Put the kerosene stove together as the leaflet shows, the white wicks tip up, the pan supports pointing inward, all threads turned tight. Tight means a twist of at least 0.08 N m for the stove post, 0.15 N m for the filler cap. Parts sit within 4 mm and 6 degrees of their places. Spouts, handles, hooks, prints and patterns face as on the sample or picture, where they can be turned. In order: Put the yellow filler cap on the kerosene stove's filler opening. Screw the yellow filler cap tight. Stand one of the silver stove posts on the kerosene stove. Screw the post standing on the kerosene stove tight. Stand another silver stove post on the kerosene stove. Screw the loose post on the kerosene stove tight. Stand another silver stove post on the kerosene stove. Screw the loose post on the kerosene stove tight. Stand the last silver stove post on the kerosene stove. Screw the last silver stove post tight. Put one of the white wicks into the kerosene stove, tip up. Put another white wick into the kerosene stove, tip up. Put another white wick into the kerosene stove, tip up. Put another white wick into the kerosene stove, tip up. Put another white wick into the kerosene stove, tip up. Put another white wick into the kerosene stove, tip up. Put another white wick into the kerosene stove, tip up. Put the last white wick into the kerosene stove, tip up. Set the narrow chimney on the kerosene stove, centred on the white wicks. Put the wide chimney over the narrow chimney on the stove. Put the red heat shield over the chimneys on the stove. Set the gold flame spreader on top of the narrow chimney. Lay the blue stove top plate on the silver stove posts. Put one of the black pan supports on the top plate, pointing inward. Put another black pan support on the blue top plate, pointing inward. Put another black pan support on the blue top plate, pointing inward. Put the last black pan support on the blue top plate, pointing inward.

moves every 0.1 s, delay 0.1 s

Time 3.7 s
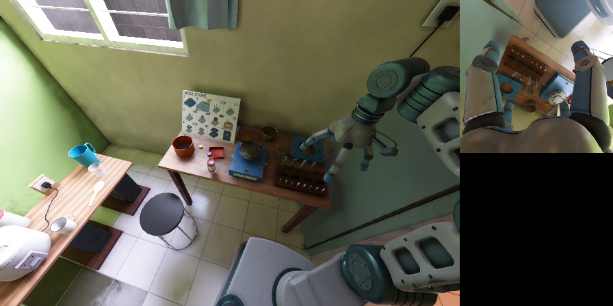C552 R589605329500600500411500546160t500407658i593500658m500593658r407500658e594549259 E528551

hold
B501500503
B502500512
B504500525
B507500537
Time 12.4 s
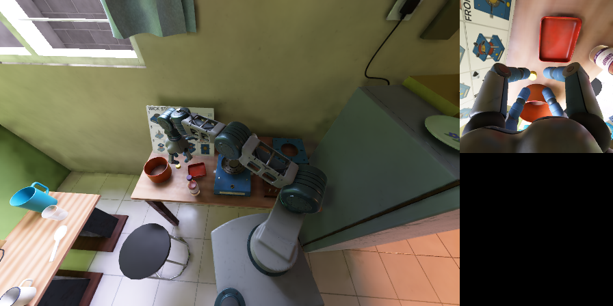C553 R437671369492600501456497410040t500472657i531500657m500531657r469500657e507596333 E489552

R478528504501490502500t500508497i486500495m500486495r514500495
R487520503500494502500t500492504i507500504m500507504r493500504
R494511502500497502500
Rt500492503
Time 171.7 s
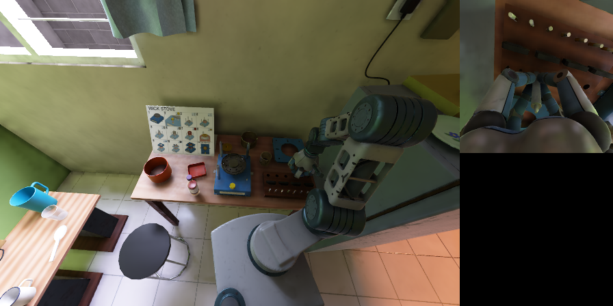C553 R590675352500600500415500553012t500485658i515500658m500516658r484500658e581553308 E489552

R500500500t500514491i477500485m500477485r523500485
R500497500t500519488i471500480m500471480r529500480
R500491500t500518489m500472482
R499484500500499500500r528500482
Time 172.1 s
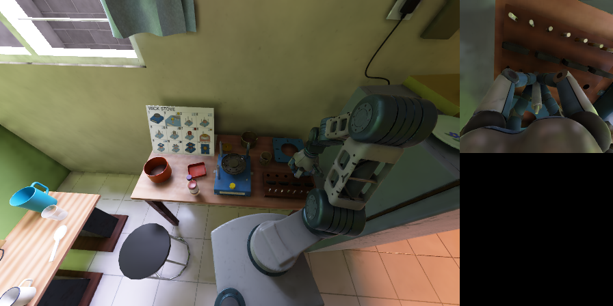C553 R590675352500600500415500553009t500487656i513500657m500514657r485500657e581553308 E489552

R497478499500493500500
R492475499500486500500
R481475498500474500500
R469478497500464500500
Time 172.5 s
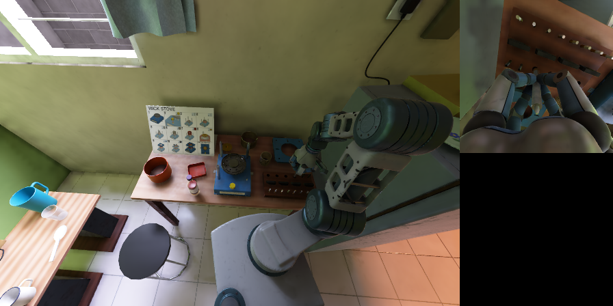C553 R588667351500600500411500545008t500487656i513500657m500514657r486500657e579550301 E489552

R461481495500458500500
R457484494499455500500
R456486494499454501500
R455488495499454501500
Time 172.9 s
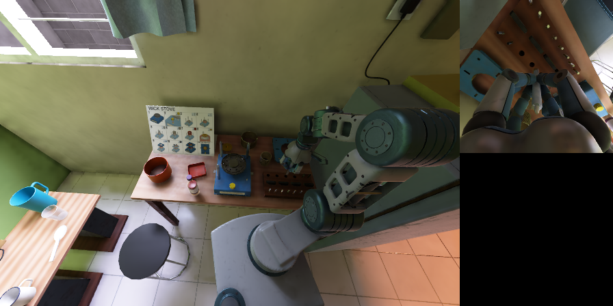C553 R573658350501600501401501488008t500487656i513500657m500514657r486500657e575548292 E489552

R455488494500454500500
R454489494500454500500
R454490494500455501500
R454491495500455501500
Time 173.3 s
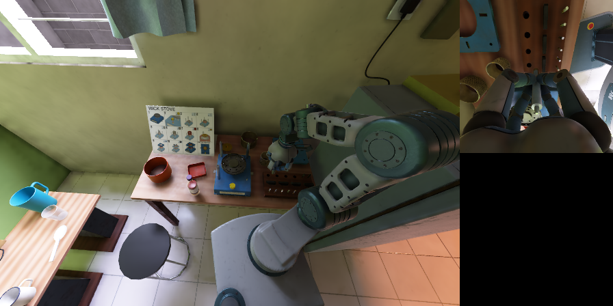C553 R554653347501600500430501428008t500487656i513500657m500514657r486500657e573548289 E489552

R454493495500454500500
R455495495500455500500
R460499495499459500500
R467504495499465500500
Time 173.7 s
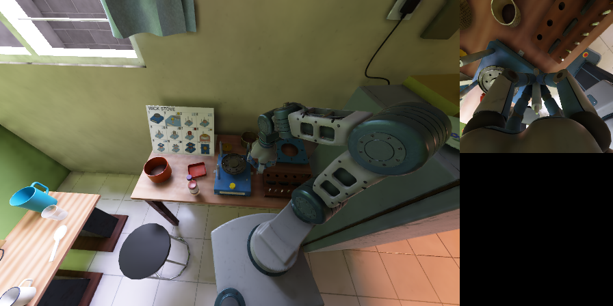C553 R535650344500600501490501401008t500487656i513500657m500514657r486500657e570548293 E489552

R479508497500476501500
R490509499500487501500
R497507500500495501500
R499505500
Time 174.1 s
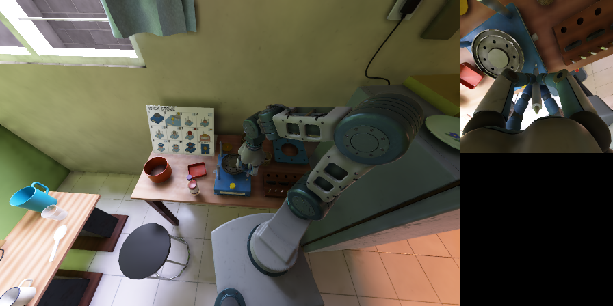C553 R525653343500600500527500404008t500487656i513500657m500514657r486500657e566548298 E489552

R500503500
hold
hold
hold
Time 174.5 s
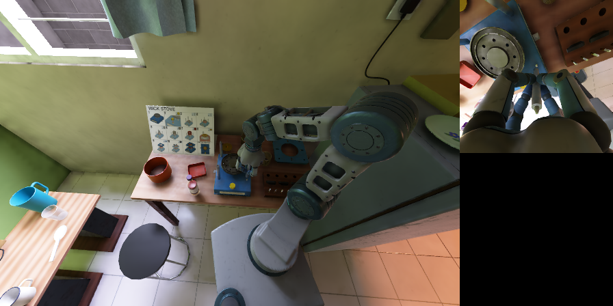C553 R525654343500600500529500404008t500487656i513500657m500514657r486500657e565548299 E489552

R502504500500494500500
R502509500500488500500
R502514500500485500500
R500516500500486500500
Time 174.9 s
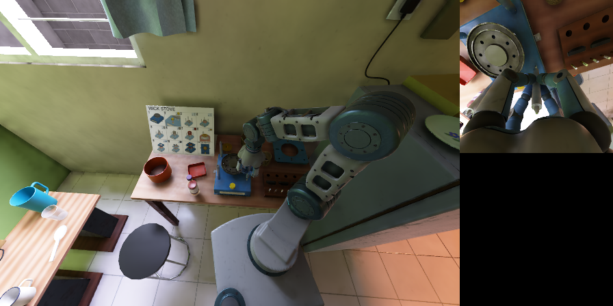C553 R525657343500600500539500408008t500487656i513500657m500514657r486500657e564548299 E489552

R500514500500491500500
R500511500
R500507500t500516491m500472482
R500505500
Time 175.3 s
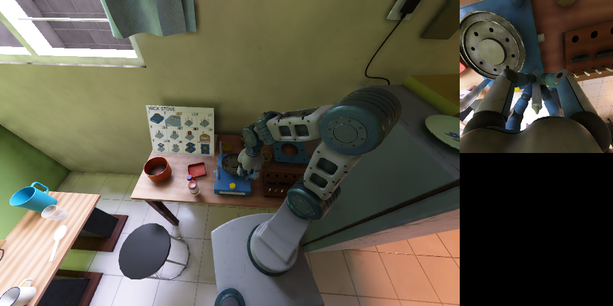C553 R526662343500600500549500413008t500487656i513500657m500514657r486500657e561549303 E489552

Re502503500
hold
hold
hold
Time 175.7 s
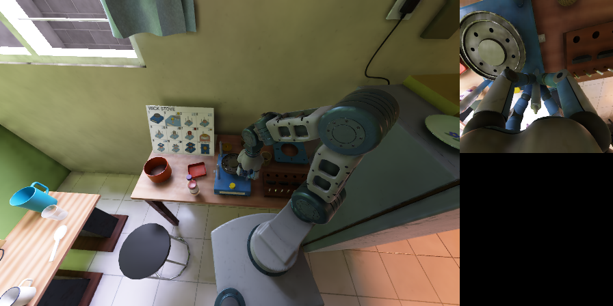C553 R525663343500600500549500413008t500486656i513500657m500514657r486500657e561549303 E489552

R501501499500504500500
R501501499500523500500
R500501500500544500500
R500501500500556500500
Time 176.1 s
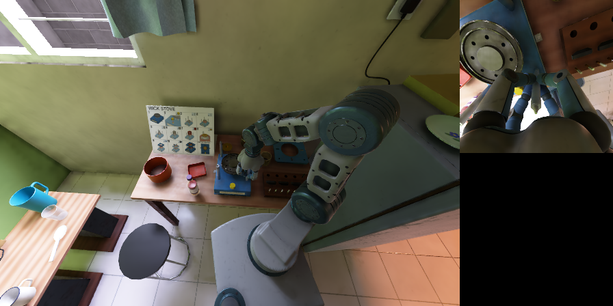C553 R525663343499600500529500404008t500486656i513500657m500514657r486500657e561549303 E489552

R500501500500558500500
R500501500500558500500
R500501500500558500500
R499501500499558500500
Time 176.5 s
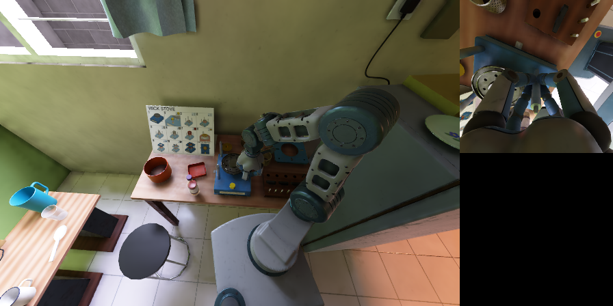C553 R525663343500600500449500414008t500487656i513500657m500514657r486500657e561549303 E489552

R499501500499558500500
R500501500500558500500
R500500500500558500500
R500501500500558500500
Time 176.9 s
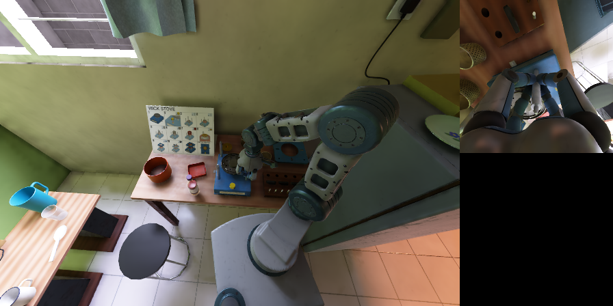C553 R525663343500600500402500480008t500487656i513500657m500514657r486500657e561549303 E489552

R500501501500558500500
R500501501500558500500
R500501501500557500500
R500500501500557500500
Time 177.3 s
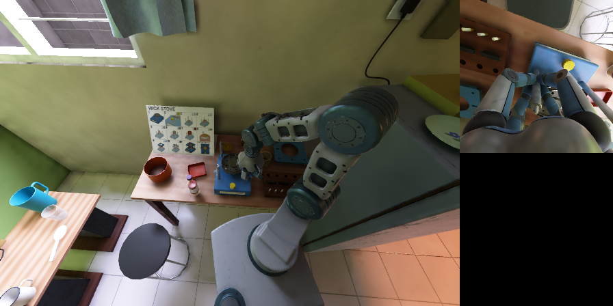C553 R525663343500600500420500560008t500487656i513500657m500514657r486500657e561549303 E489552

R500501501500557500500
R501501500500558500500
R501501500500558501500
R501501500500557501500
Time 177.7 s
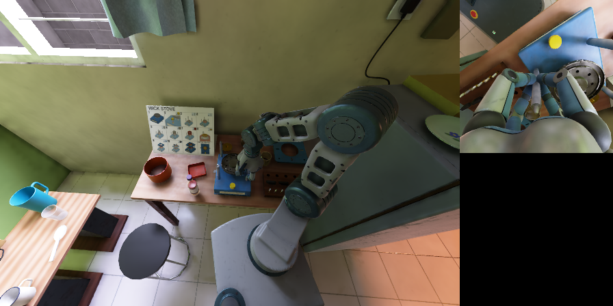C553 R525663343500600501491499600008t500487656i513500657m500514657r486500657e560548303 E489552

R501500500499557500500
R501501500499557500500
R501501500500557500500
R501501500500557500500
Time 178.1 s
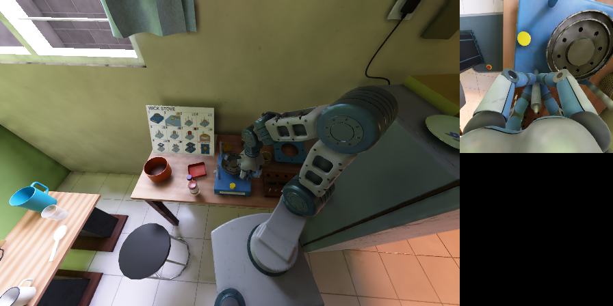C553 R525663343500600500567500574008t500487656i513500657m500514657r486500657e560548303 E489552

R501501500500557500500
R501501500500558500500
R501501499500558500500
R500501499500557500500
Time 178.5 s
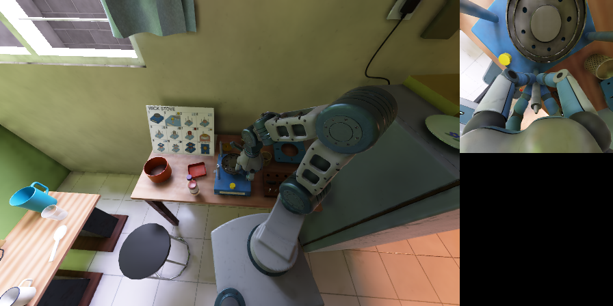C553 R525663343500600500600500500008t500486656i513500657m500514657r486500657e559548303 E489552

R500501499500553500500
R500501499499534500500
hold
R500501499500502500500
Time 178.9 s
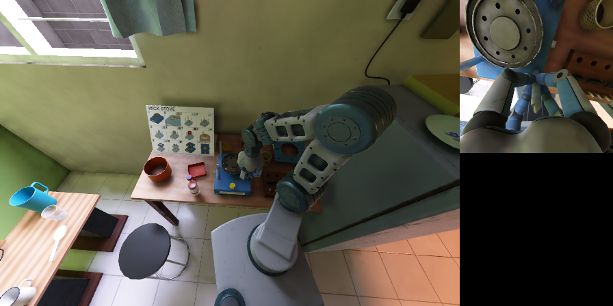C553 R525663343500600500582500442008t500487656i513500657m500514657r486500657e559548303 E489552

hold
hold
R500499500500497500500t500508496i485500492m500485492r515500492
R500498499500492500500t500499500i499500500m500499500r499500500
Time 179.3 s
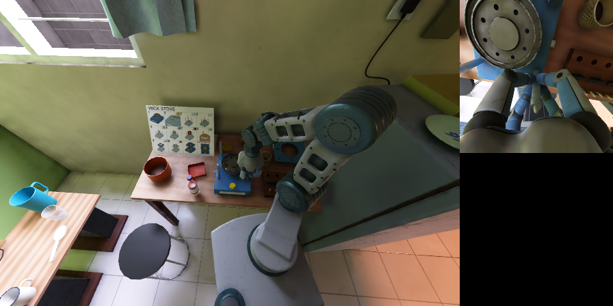C553 R525663343500600500581500441009t500486656i513500657m500514657r486500657e559548303 E489552

R500498499500473500500t500498500i502500500m500502500r498500500e506501501
R500498499500454500500t500496500i504500500m500504500r496500500
R500498499500445500500t500493499i508500499m500507499r494500499e506503500
R499499500500444500500t500493500i508500499r494500500
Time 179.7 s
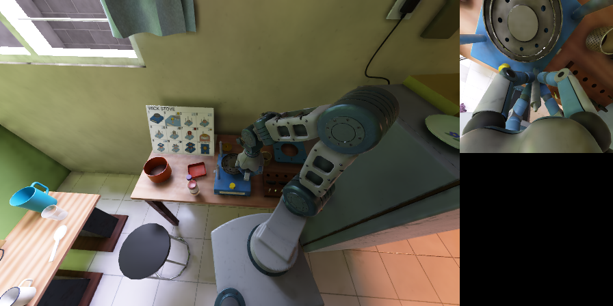C553 R525662343500600500599500484016t500482657i517500658m500517657r482500657e560548303 E489552

R500500499500444500500t500495500m500505500
R499500501500443501500t500498501i502500500
R500500501500443500500
R501500500500444500500
